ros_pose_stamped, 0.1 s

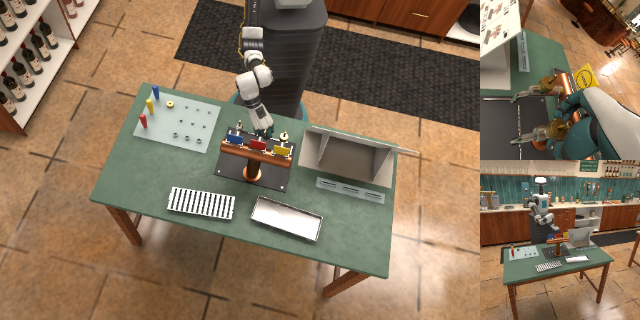R 609 -208 232, 0 -1 -100, 85 53 -1, 34, tips 15 22 125, 24 71 126, 6 72 125, -10 41 64, -22 39 57. Base. Camera 1389 -459 1552, -44 10 -89, 11 99 6
pose: {position: {x: 0.6086, y: -0.2076, z: 0.2317}, orientation: {x: 0.483, y: 0.876, z: -0.006, w: 0.003}}
gripper: {position: 0.0342}
thumb: {thumb_x: 0.0148, thumb_y: 0.0222, thumb_z: 0.1247}
index: {index_x: 0.0239, index_y: 0.0711, index_z: 0.1257}
middle: {middle_x: 0.0060, middle_y: 0.0717, middle_z: 0.1253}
ring: {ring_x: -0.0099, ring_y: 0.0410, ring_z: 0.0641}
little: {little_x: -0.0218, little_y: 0.0392, little_z: 0.0567}
base: {forward: 0.0000, left: 0.0000, turn_left: 0.000}

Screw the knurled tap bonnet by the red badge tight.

pose: {position: {x: 0.6089, y: -0.2078, z: 0.2324}, orientation: {x: 0.283, y: 0.959, z: -0.001, w: 0.001}}
gripper: {position: 0.0344}
thumb: {thumb_x: 0.0147, thumb_y: 0.0223, thumb_z: 0.1247}
index: {index_x: 0.0239, index_y: 0.0713, index_z: 0.1257}
middle: {middle_x: 0.0060, middle_y: 0.0718, middle_z: 0.1252}
ring: {ring_x: -0.0099, ring_y: 0.0409, ring_z: 0.0650}
little: {little_x: -0.0212, little_y: 0.0392, little_z: 0.0578}
